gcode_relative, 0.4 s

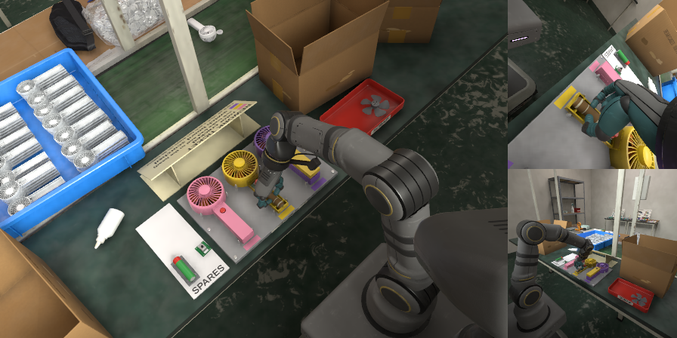R 413 39 24, 0 -17 -99, 0 99 -17, 6, tips 12 25 92, 15 49 91, 5 38 53. Base. Camera -3 350 922, 47 -31 -83, -66 -74 -10

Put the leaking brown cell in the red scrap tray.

G91 G1 X4.7 Y-0.3 Z-0.2 A6.7 B-0.2 C-0.1 S9.7
M100 (thumb) -4.0 -18.3 9.3
M100 (index) -3.7 16.3 9.4
M100 (base) -0.3 0.0 0.0
